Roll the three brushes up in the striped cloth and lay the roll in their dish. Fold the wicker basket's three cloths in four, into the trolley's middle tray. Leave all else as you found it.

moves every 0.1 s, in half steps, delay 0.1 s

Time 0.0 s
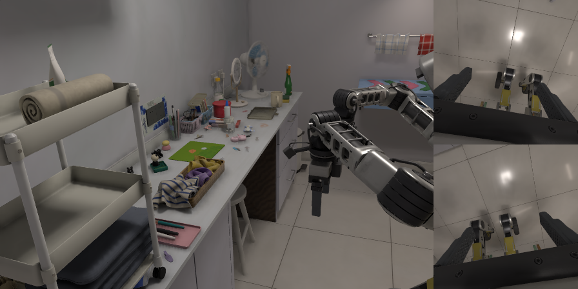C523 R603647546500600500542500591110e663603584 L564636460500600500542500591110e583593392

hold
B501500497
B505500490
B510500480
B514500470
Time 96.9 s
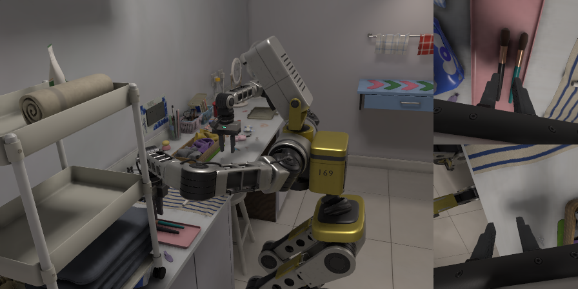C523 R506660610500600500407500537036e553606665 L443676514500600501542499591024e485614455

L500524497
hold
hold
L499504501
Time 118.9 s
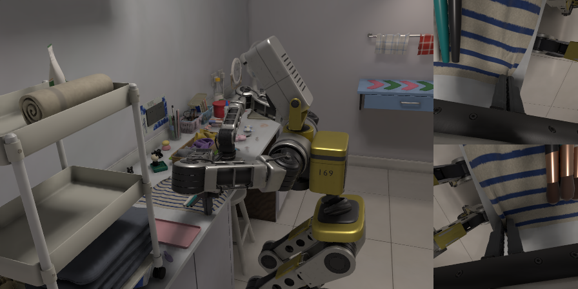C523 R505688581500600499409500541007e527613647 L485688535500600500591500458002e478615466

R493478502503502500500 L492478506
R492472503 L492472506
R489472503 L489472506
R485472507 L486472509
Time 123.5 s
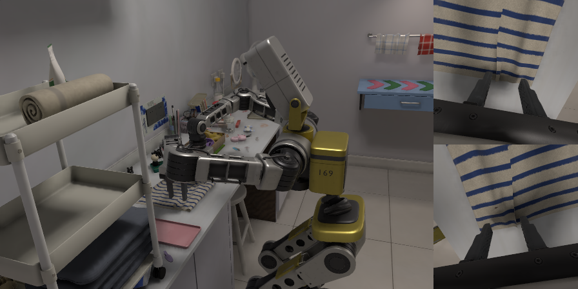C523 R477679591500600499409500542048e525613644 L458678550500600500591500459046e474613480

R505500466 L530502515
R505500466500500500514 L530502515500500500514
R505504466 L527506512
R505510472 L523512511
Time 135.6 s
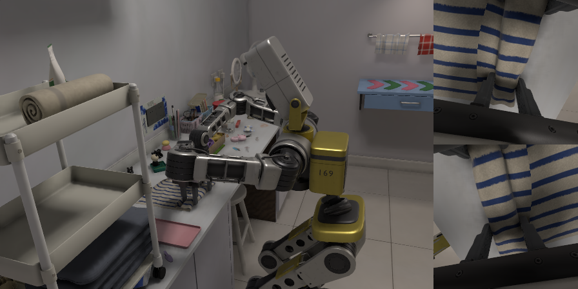C523 R479687580500600501409500541046e520616637 L468687554500600499591500458035e472615484

R500498497488502483500 L499492504494500480500
R500496497488502478500 L500490503491500478500
R498494496488502478500 L500490503490500479500
R498492496488500478500 L501490501490500479500
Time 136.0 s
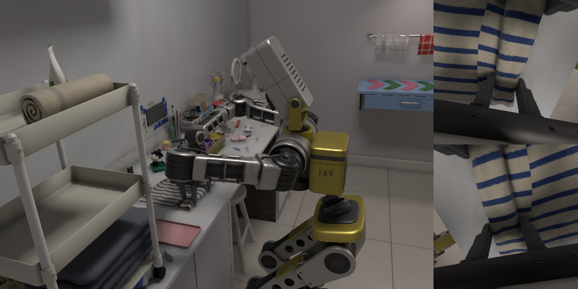C523 R480686580511599495410512542046e519619637 L468686554511599495590487458035e471616487

R500490497487500479500 L501490501491498478500
R500488497487500479500 L501490501491498478500
R498488496490500479500 L500490503491500478500
R498490496490502479500 L500492503491500478500
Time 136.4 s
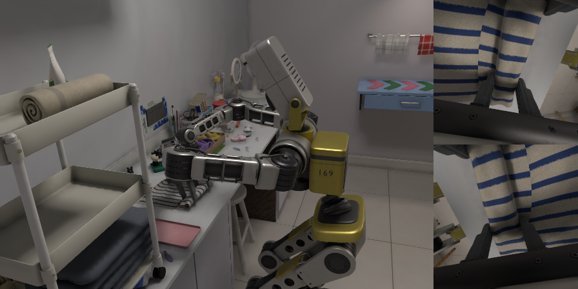C523 R480684580527595487414531540046e518623635 L468684554528595487586469460035e471618492

R498492496488502478500 L501492501491500478500e498506531
R498492496488500478500 L501492501491498478500
R500492497488500478500 L501492501490498479500
R500494497488502478500 L501494501490500476500
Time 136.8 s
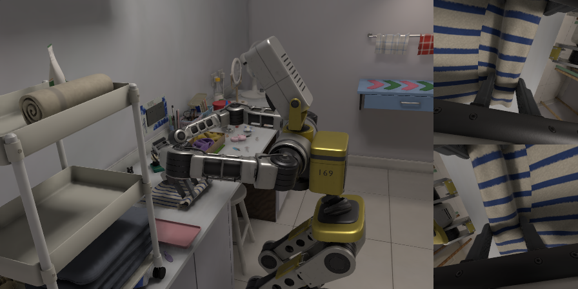C523 R480682579543588480420548537046e515627631 L468682554543588480580452463035e470620499

R500494497488502478500 L500494503490500476500
R498492496488500478500e488514472 L501494501490500479500
R500492497490500479500e487510468 L501494501490500479500
R500494497493500487500e494508480 L501496501494500486500
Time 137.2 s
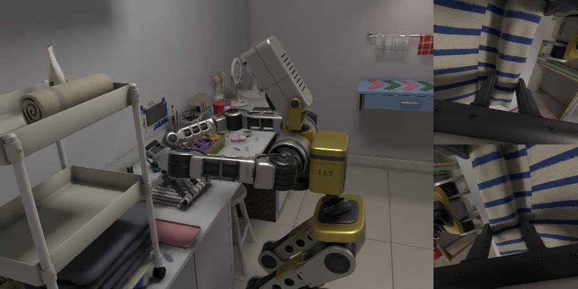C523 R480681579557577473430563532046e513631626 L468680554557578473570437467035e470624506

hold
hold
hold
hold
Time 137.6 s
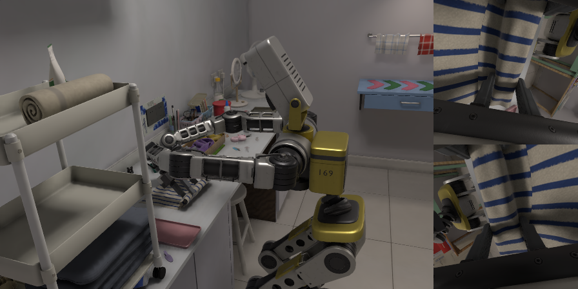C523 R480680579562573471434568531046e512632624 L468680554562573471566432469035e470626509

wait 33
R497498497500500500514
R497496497501500501516
R500498497504500510500 L500500500500498500490
R500500500509500520500
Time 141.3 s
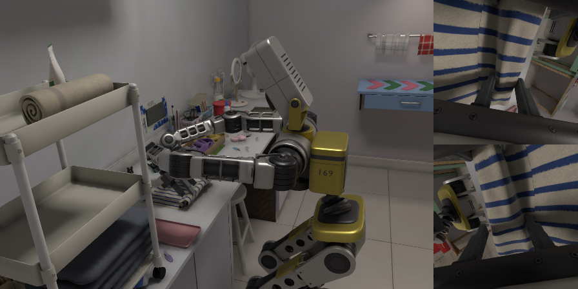C523 R480680579561574472433567531062e512632623 L469680554562573471566432469033e470626509

R499500499512500525500
R499500499512500525500
R499500499512500525500 L500500500
R499502499512500525500
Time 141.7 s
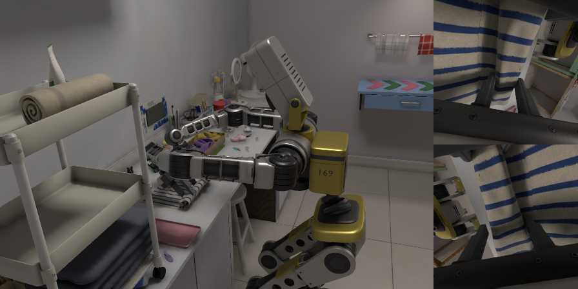C523 R480680579546586479422550536062e514627629 L469680554562573472566432469033e470626508

R500502497512500528500
R499502499513502529500e513464518
R499502499513502529500
R497502497515500528496
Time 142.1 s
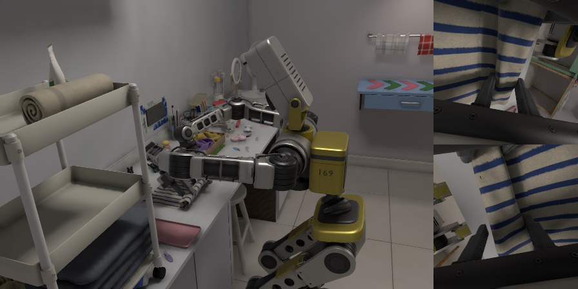C523 R479681578525596488413528541062e517620634 L469680554562573472566432469033e470626508

R497502497513500527500
R499502499512500528500
R497504500513500529500
R496504499515500528495
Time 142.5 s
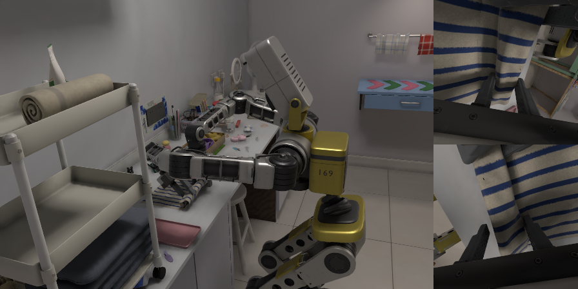C523 R479682578504600498409504542059e519615636 L469680554562573472567432469033e470626508

R496502499515500528500
R496502499513500529496
R494504500513500529500e504472490
R494504500513500529497
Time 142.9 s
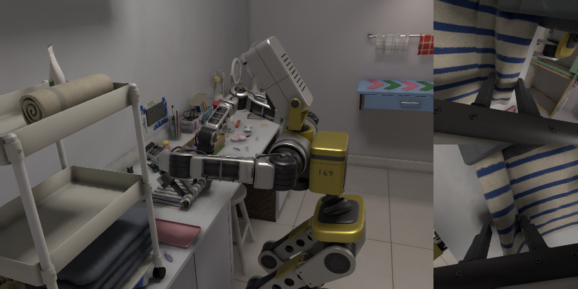C523 R478682578481598508411479541050e520610635 L469680554562573472567432470033e470626508

R494502500513500529500
R494500500513500529495
R493500502515500528500
R493500502515500528496
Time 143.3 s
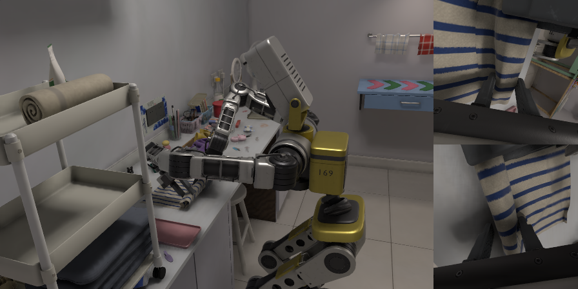C523 R476683578459590518419456538042e520605631 L469680554562573472567432470033e470626508

R493500502513502529500
R494500500513502527500e491488463
R497500500509500517500
R500498500
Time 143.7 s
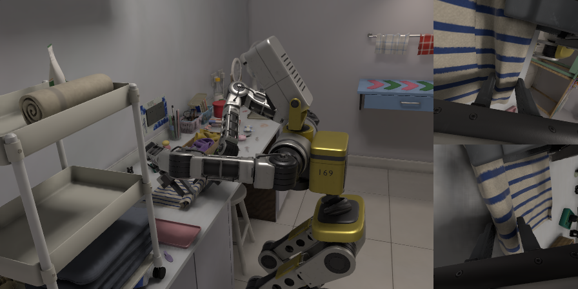C523 R475683578443577527430437533038e518602624 L469680554562573472567432470033e470626508

hold
hold
hold
hold
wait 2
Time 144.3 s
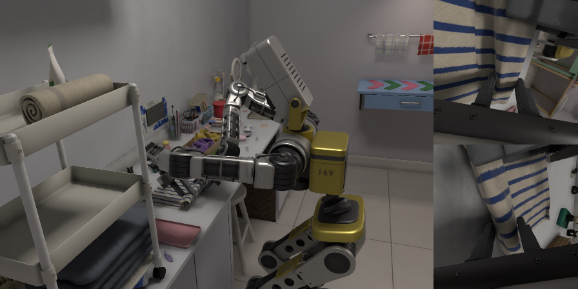C523 R475683578442577527431436532038e518602623 L469680554562573472567432470033e470626508

hold
hold
hold
hold
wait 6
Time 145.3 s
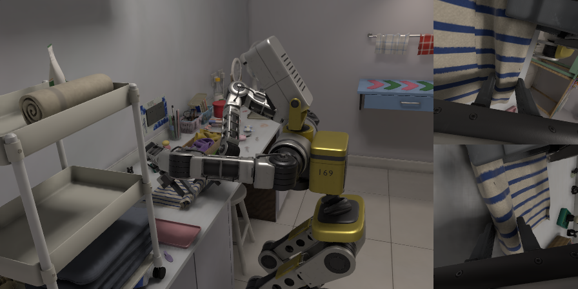C523 R475683578442577527431436532038e518602623 L469680554562573472567432470033e470626508

hold
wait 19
R500500500500500500490
R500500500500500500490
R500500500500500500490
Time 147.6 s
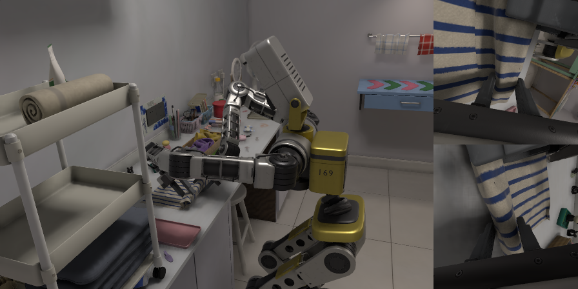C523 R475683578442577527431436532028e518602623 L469680554562573472567432470033e470626508

R500500500500500500490
R500500500500500500490
R500502500500500500491
R500500500500500500492
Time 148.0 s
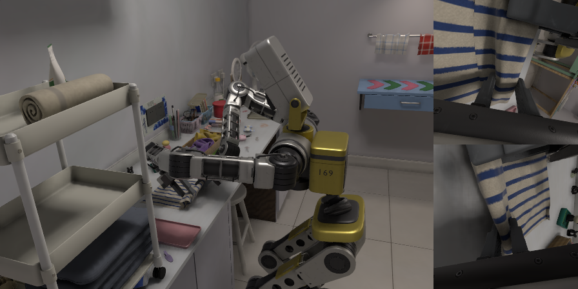C523 R475683578442577527431436532015e518602623 L468680554562573471567432470033e470626508

R497500500499500501493
R497500500499500501493
hold
hold
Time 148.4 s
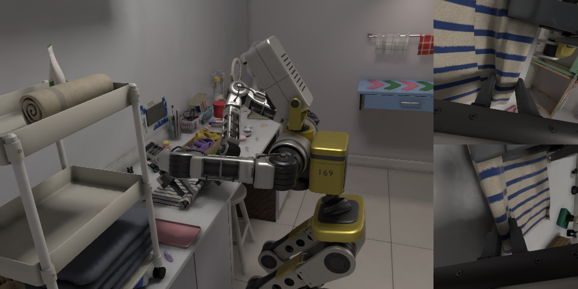C523 R475683578441576527431436532014e518602623 L468680554562573471567432470033e470626509

hold
hold
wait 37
L503498503501502499513
hold
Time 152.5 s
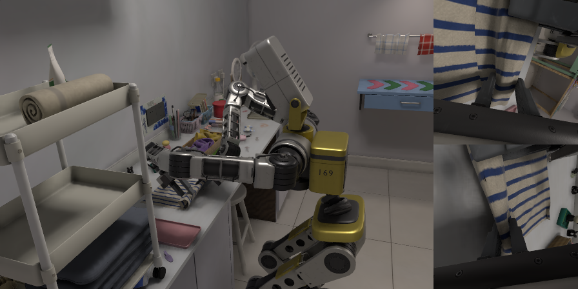C523 R475683578441576527431436532014e518602623 L468680554562573471567432470033e470626508

hold
hold
hold
hold
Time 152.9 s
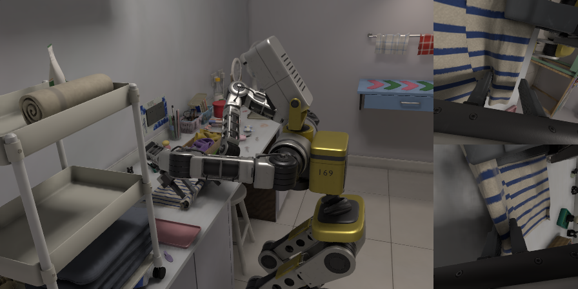C523 R475683578441576527431436532014e518602623 L469680554562573471566432469046e470626509

hold
L490490504
L478474509
L473466511504500510500
L475472506512500522500
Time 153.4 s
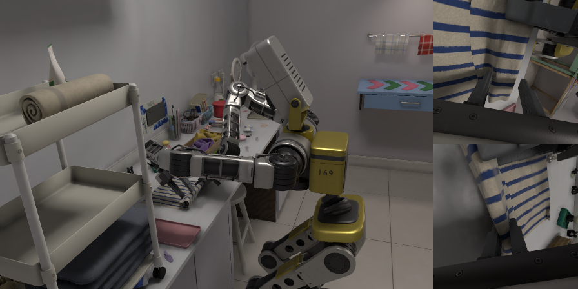C523 R475683578441576527431435532014e518602623 L466677555562573471566432469046e471625511

L482480499513500529500e500456459
L490488496515500531500e502456449
R500500500496500490500 L494492494516500532500
R499502499491500480500 L494494494516500532500
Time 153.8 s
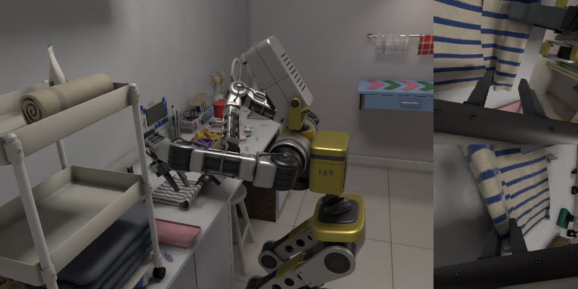C523 R475683578441576527431435532014e518602623 L462672556546587479578450463046e471617504

R501502499488500475500 L494492494515498531500
R501504499487500473500 L496494496515498531500
R501504499487500473500 L497492494515500531500
R503504500487500473500 L496492493515500531500
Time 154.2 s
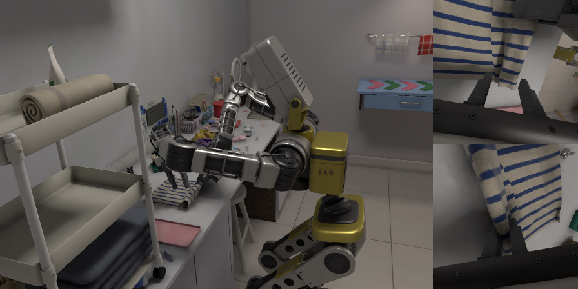C523 R475683578456587520421452537014e520604628 L461671554523597490588475459046e472612492

R503502500487500473500 L494494494513500527500e512480462
R504504498488500472500 L497494497510500521500
R501502499488500472500 L499496499506500511500
R501502499487500473500
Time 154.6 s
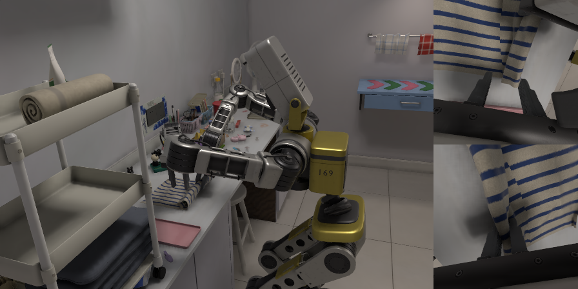C523 R476684578475596511413473541014e520608633 L460669553502600500591498458046e474608483

R501502499487500473500
R501504501487500473500
R500502500487500473500e493522499
R501504501488500472500
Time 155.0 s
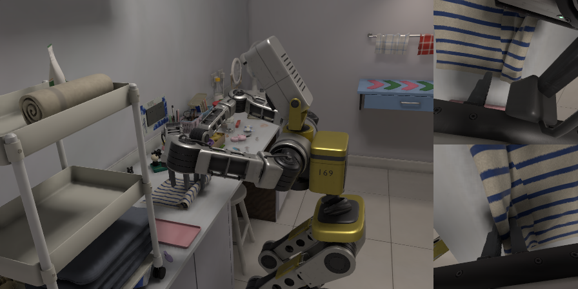C523 R476684577496600501409496542014e519613634 L460669553501600501591500458046e475608483

R503506500488500472500
R503508500488500472500
R503510500488500472500
R503510500488500472500
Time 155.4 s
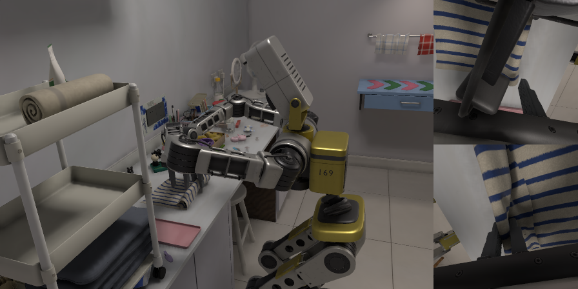C523 R476683577516598492411518542014e517618633 L460669553501600501591499458046e475607483

R504512498487500471500
R504514498487500471500
R506516500488500469500
R506516500488498469500
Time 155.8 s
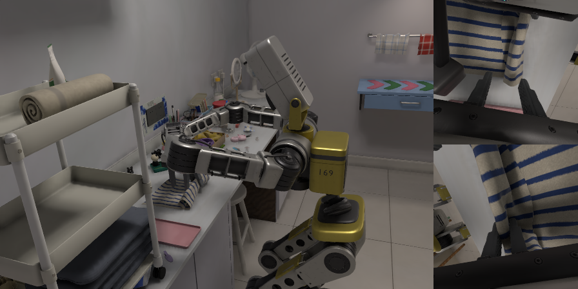C523 R476682577536591482417540539014e514624629 L460669553501600501591499458046e475607483

R504518498488498469500
R504518498488500469500
R504518498488500469500
R506520500489500471500e487532438
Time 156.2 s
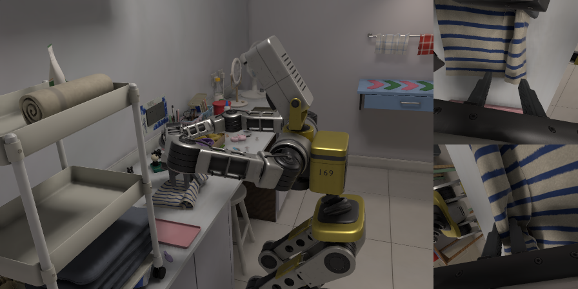C523 R476681577555579473428562533014e511631620 L460669553501600501591500458046e475607483

R506520500494500480500e490518449
Re497512477 Le500500500
hold
hold
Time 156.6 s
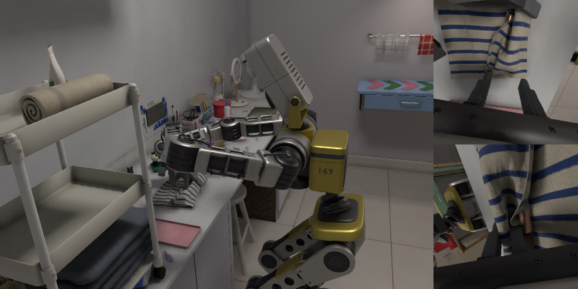C523 R477684577566568468438574528014e510636611 L460669553501600501591499458046e474607483

hold
hold
hold
L504506498499496501500e501510499
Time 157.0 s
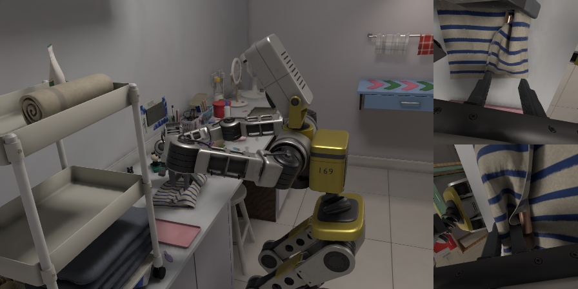C523 R477684577566568468438573529014e510635611 L460669553501600501591499458046e474607482

L513510498499492501500e503508497
L520516497500486500500
L523520497500482500500
L525524497500482500500
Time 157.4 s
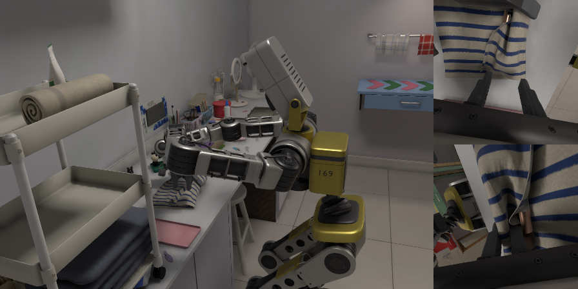C523 R477684577566568468438573529014e510636612 L463671553500600500593500464046e474609482

L527526498499482501500
L527530498499482501500
L524532498500484500500
L514530500500490500500
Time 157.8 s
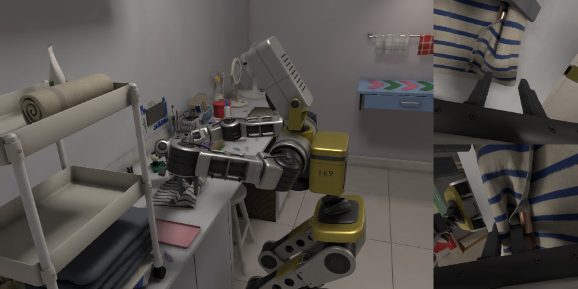C523 R477684577566568468438573529014e510636612 L468677552499600500597501477046e474610482

L504526501500496500500
L503516503
hold
L500502500
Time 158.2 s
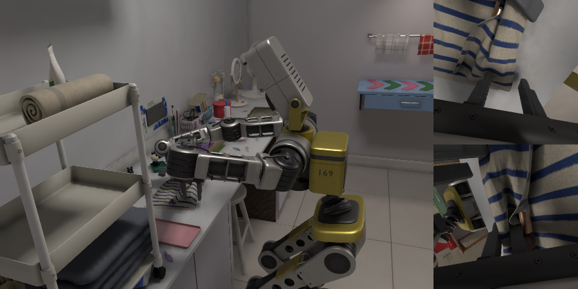C523 R477684577566568469438573529014e510636612 L470682553499600500598501482046e473612482

hold
hold
hold
hold
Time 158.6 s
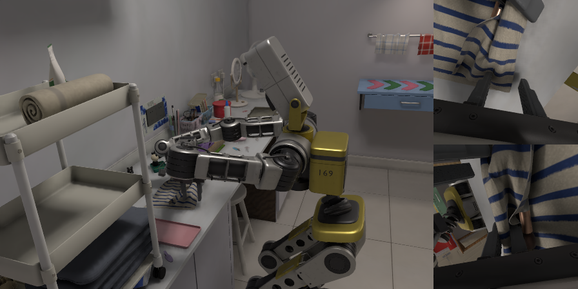C523 R477684577566568469438573529014e510636612 L470683553499600500598501482046e473612482

hold
hold
hold
hold
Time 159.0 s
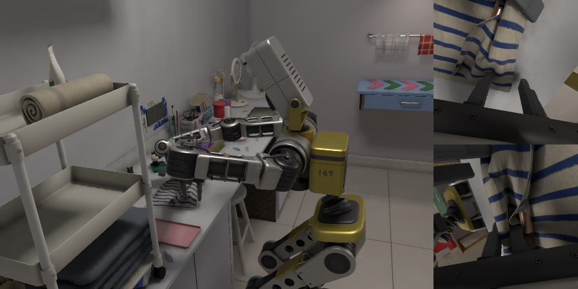C523 R477684577566568469438573529014e510636612 L470683553499600500598501482046e473612482

hold
hold
hold
hold
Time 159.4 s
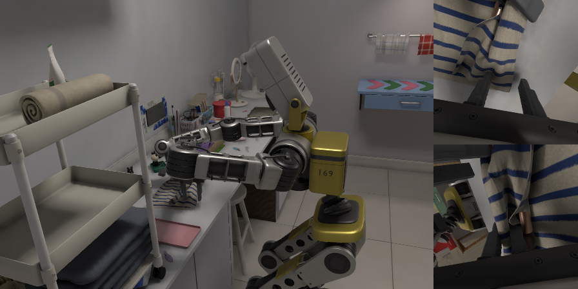C523 R477684577566568469438573529014e510636612 L470683553499600500598501482046e473612482

hold
hold
hold
hold
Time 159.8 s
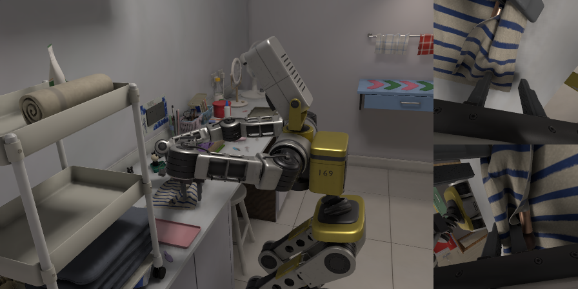C523 R477684577566568469438573529014e510636612 L470683553499600500598501482046e473612482

hold
hold
hold
hold
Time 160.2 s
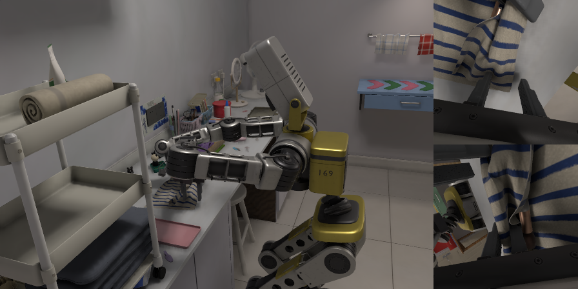C523 R477684577566568469438573529014e510636612 L470683553499600500598501482046e473612482

hold
hold
hold
hold
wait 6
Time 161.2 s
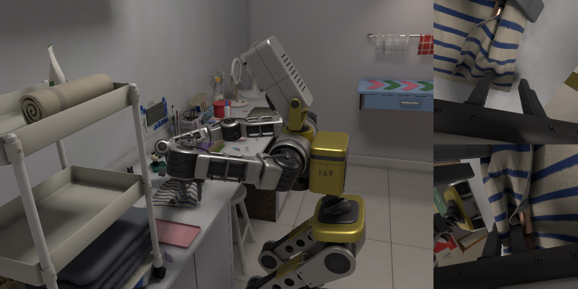C523 R477684577566568469438573529014e510636612 L470683553499600500598501482046e473612482

hold
hold
hold
hold
L497496500500512500506
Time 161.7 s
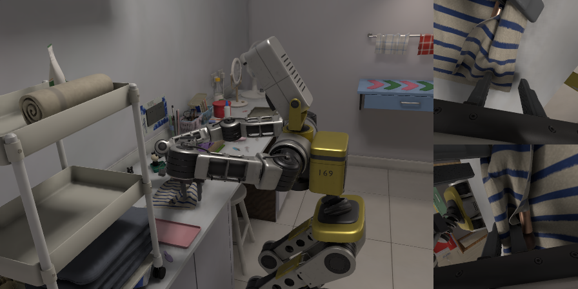C523 R477684577566568469438573529014e510636612 L470683553499600500598501482046e473612482

L494492503500520497514
L493494504500514497500
L492500506e500494506
L494506503
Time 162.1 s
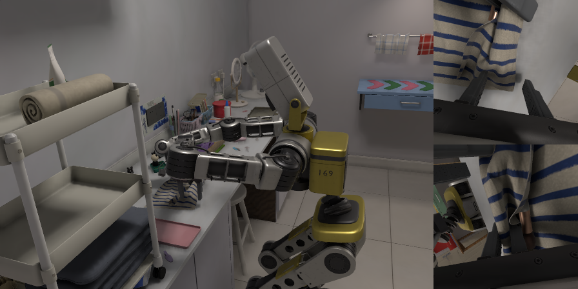C523 R477684577566568469438573529014e510636612 L469681553501600500596499472060e473612482

L496510502
hold
hold
hold
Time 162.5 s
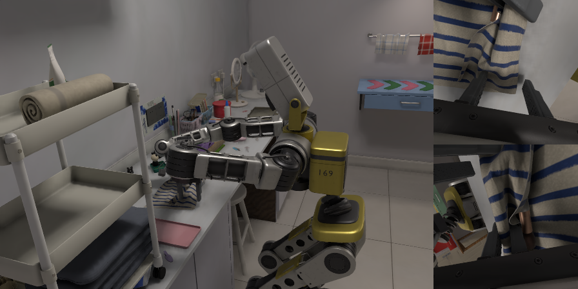C523 R477684577566568469438573529014e510636612 L468683554501600500596499472060e473612483

hold
L500504500
L500508500
L500510500
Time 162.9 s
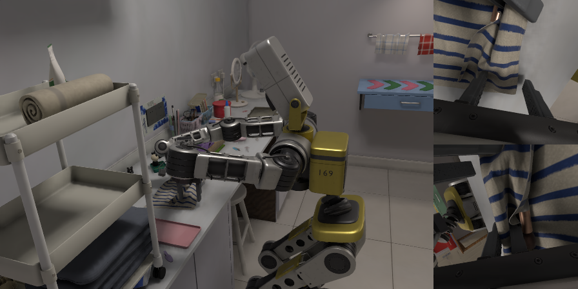C523 R477684577566568468438573529014e510636612 L468683554501600500596499472060e473612483

L501510501500500503500
L501510501
L500510500
L501512499
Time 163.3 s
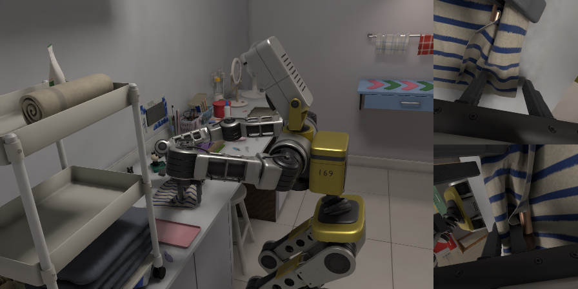C523 R477684577566568469438573529014e510636612 L468685554499600500596501472060e473613484

L501500499
hold
hold
hold
